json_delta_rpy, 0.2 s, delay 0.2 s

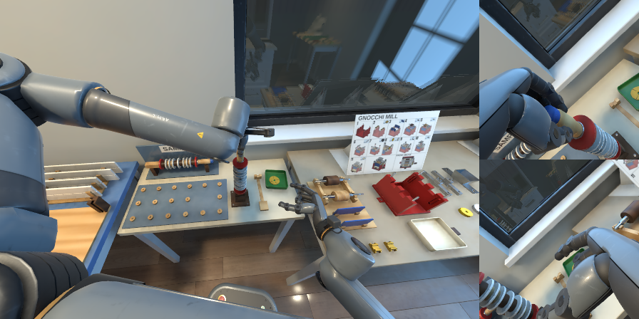R 432 -114 228, 43 84 -33, 86 -49 -13, 50, tips 16 1 123, 28 91 125, 6 44 74, -13 40 66. L 527 68 332, 0 0 -100, -100 -10 0, 18, tips 18 -29 123, 25 -64 124, 6 -64 124, -14 -43 56. Head 8 47. Camera 129 13 715, 67 10 -73, 15 -99 0

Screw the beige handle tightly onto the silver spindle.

{"right": {"position": {"x": 0.0, "y": -0.1, "z": 0.0}}, "left": {"position": {"x": -0.5, "y": 0.1, "z": -0.1}, "rotation": {"roll": 0.1, "pitch": -0.1, "yaw": -18.2}, "grip": 0.03}}
